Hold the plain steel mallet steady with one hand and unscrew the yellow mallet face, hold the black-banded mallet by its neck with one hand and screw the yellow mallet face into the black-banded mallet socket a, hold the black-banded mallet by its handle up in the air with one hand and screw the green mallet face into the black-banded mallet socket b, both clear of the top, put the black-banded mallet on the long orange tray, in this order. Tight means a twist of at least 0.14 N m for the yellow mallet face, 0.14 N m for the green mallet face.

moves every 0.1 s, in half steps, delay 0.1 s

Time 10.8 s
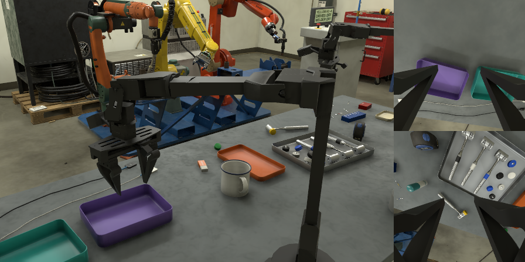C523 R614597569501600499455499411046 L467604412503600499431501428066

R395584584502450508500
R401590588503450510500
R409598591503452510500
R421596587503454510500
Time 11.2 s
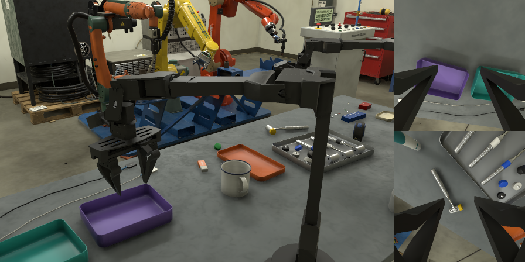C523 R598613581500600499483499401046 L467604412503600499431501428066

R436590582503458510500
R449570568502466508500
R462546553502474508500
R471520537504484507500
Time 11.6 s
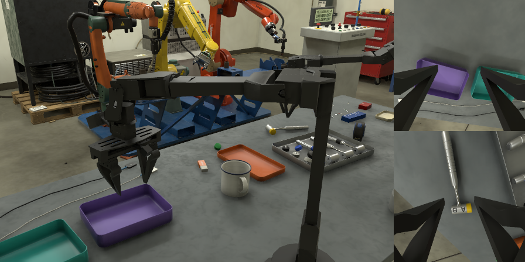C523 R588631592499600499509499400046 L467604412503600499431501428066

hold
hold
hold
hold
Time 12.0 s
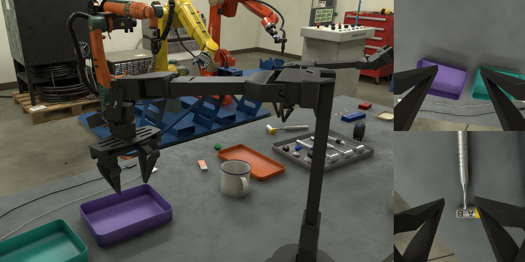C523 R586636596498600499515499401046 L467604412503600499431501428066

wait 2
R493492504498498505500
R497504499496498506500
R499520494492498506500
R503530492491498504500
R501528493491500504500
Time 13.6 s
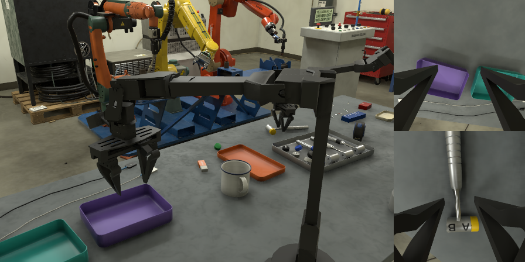C523 R586645593497600492517493402046 L467604412503600499431501428066

hold
R494470505
hold
R495468507504500507460
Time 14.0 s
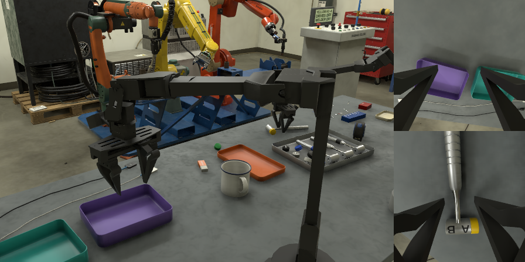C523 R586646593497600492517493402046 L467604412503600499431501428066

R495468507504500507460
R495466507504500507460
R492466506502500508466
R492464506
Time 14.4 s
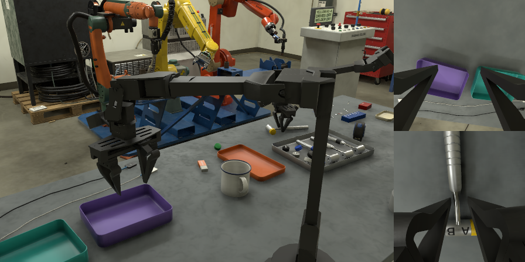C523 R586646593497600492517493402021 L467604412503600499431501428066

hold
hold
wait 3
R487446505 L502488517507506505500
R483426502503500510500 L510490538512514505481
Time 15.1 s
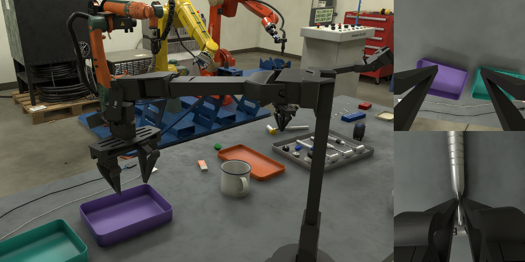C523 R586646593497600492517492402007 L467604412503600499431501428066

R479404490499502512500 L521494572521528505500
R475388472494504514500 L534496608530540505500
R469374442487510518500 L547494638539548507500
R465366408479514520500 L559492656544552507500
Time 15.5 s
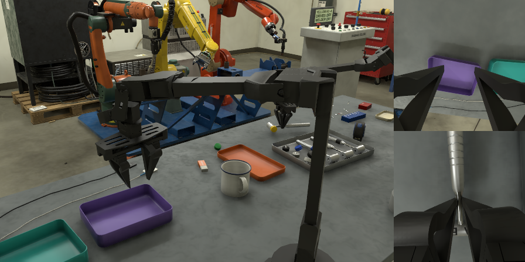C523 R586641591498599488515489402007 L470606423503600509421508439047

R462374376470518520500 L568490663548554507500
R463384351461522520500 L579488662550554506500
R466396340454524516500 L591484658550552506500
R474404336451526514500 L601480653550550506500
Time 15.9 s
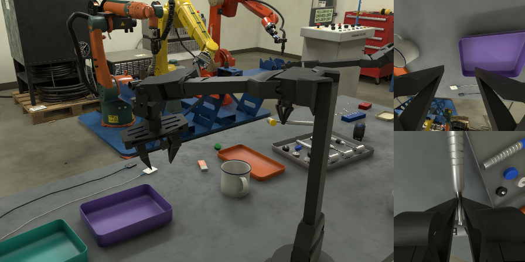C523 R582630574492596472504472404007 L481607447508595531407518468047

R480408335449526510500 L611476650552548505500
R482406335447528506500 L620470645552546505500
R488398334445528503500 L625462637553542503500
R492394336444526499500 L629458628553538503500
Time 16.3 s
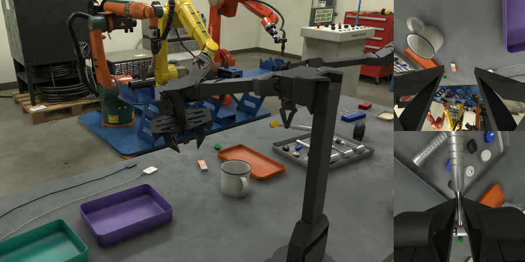C523 R580624549486585449488447416007 L497607470518585550402521499047

R498392349445524497500 L636456619553536503500
R502394367449522497500 L641454611551532503500
R504404397459518498500 L647454601550530502500
R503416427470514502500 L651452592550526502500
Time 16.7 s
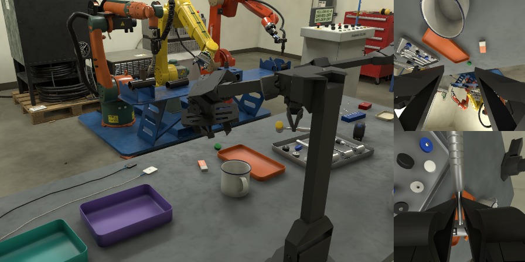C523 R580615527484569429473428436007 L518603489530570565405518524047

R503428456 L655454581549524500500
L659458572547520499500
L655474563539516498500
L646490559530512498500
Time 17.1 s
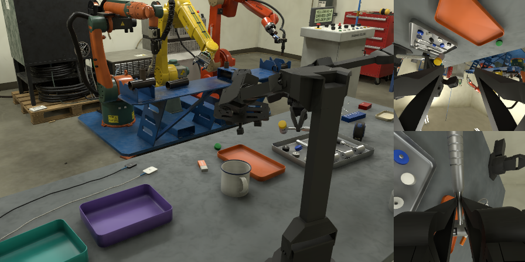C523 R580612520482562424468423444007 L543600502539553575409509541047

L624502559523506497500
L597506559516502496500
L563504549510500497500
R498448492 L536496540
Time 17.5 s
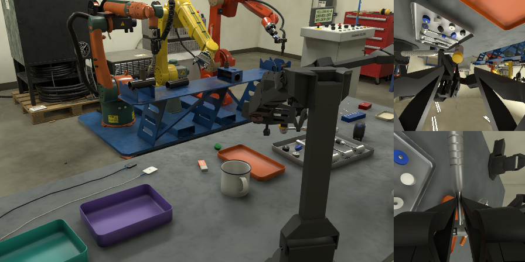C523 R580612520482562424468423445007 L562602510544544579412505546047

L515486530
hold
hold
hold
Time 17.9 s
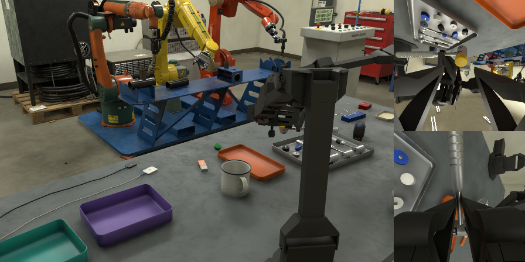C523 R580612520482562424468423445007 L565603514543544579411505546047

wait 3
L500480509513512516500
L500484509517524534493
L504486512524544562500
L506484513532560587500
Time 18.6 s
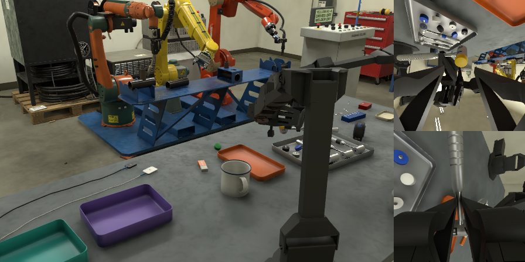C523 R580612520482562424468423445007 L565604514544544578414498550042

L505484515539570604500
L505486515542576611500
L508488516543580613500
L511488517542580615500
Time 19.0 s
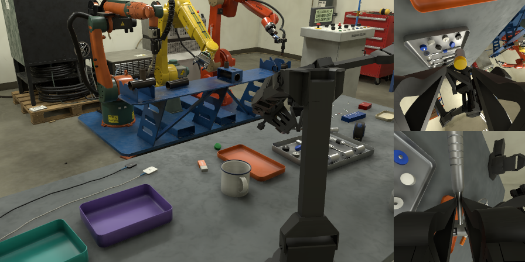C523 R580612520482562424468423445007 L566605515545555570449451571040

L507486519542578615500
L505484520542574611500
L504480521538562593500
L503478519529548571500
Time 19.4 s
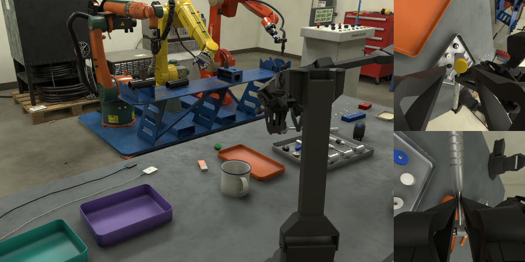C523 R580612520482562424468423445007 L567606516537567565522426564040

L502476517520528544500
hold
hold
hold
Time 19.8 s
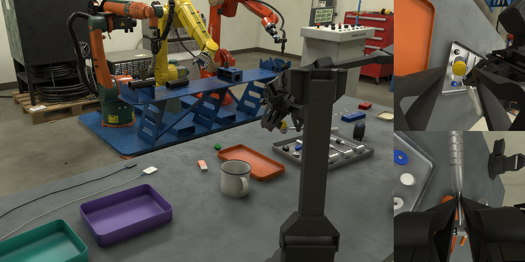C523 R580612520482562424468423445007 L567607517529571565555433549040

hold
hold
L504476509507502501500
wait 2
L507478514
L512480519508502498500
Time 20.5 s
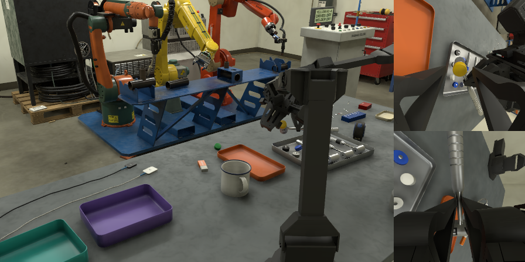C523 R580612520482562424468423445007 L566607517528571565557433548040

L516486523
L519490524506504499500
L519492524
L515488521
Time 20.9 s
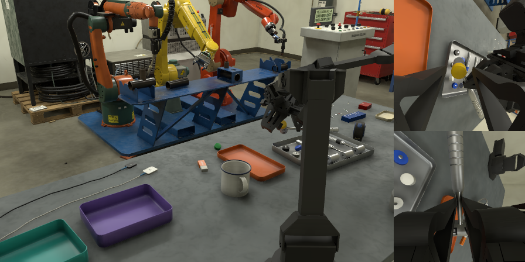C523 R580612520482562424468423445007 L568609519529571564557433548040

L513484516506502499500
hold
L506476513
hold
